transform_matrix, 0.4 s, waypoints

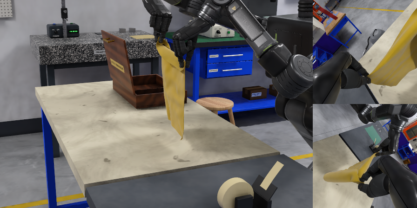R 559 -65 326, 13 4 -99, -26 97 0, 0, tips 15 35 125, 19 49 125, 6 45 63, -10 43 56, -22 42 51. L 560 144 281, 0 0 -100, -97 26 0, 0, tips 15 -40 126, 16 -56 127, 6 -45 63, -10 -43 56, -22 -42 51. Base. Camera 1103 1321 535, -34 -90 -28, -93 36 0
right matrix: -0.958 -0.256 0.132 0.559 -0.253 0.967 0.039 -0.065 -0.138 0.004 -0.990 0.326; gripper: 0.000; thumb: 0.015 0.035 0.125; index: 0.019 0.049 0.125; middle: 0.006 0.045 0.063; ring: -0.010 0.043 0.056; little: -0.022 0.042 0.051
left matrix: -0.262 -0.965 0.003 0.560 -0.965 0.262 -0.001 0.144 0.000 -0.003 -1.000 0.281; gripper: 0.000; thumb: 0.015 -0.040 0.126; index: 0.016 -0.056 0.127; middle: 0.006 -0.045 0.063; ring: -0.010 -0.043 0.056; little: -0.022 -0.042 0.051
base: 0.000 0.000 0.000

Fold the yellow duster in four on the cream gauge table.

right matrix: -0.958 -0.256 0.132 0.559 -0.253 0.967 0.038 -0.065 -0.137 0.003 -0.991 0.326; thumb: 0.016 0.050 0.120; index: 0.019 0.036 0.120; middle: 0.006 0.044 0.063; ring: -0.010 0.043 0.055; little: -0.021 0.041 0.052
left matrix: -0.262 -0.965 0.003 0.560 -0.965 0.262 0.000 0.145 0.000 -0.003 -1.000 0.281; gripper: 0.001; thumb: 0.016 -0.059 0.120; index: 0.019 -0.037 0.121; little: -0.021 -0.042 0.051
